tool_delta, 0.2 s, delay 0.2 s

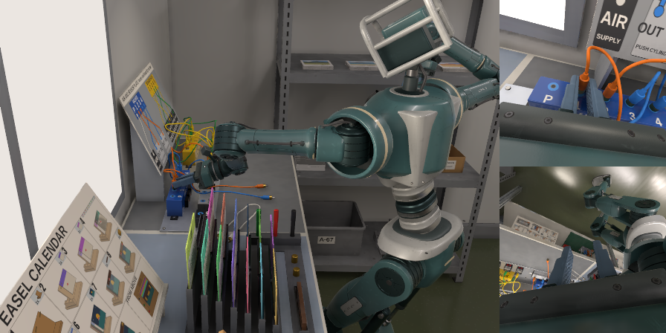R 551 457 1637, -22 96 -17, 69 3 -72, 32. L -226 715 1449, -94 33 -4, -4 1 100, 14. Base. Camera 807, 1 41 91, 100 -2 0

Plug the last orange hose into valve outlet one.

R500499500500500500500 L486499503499498500493 B500500500
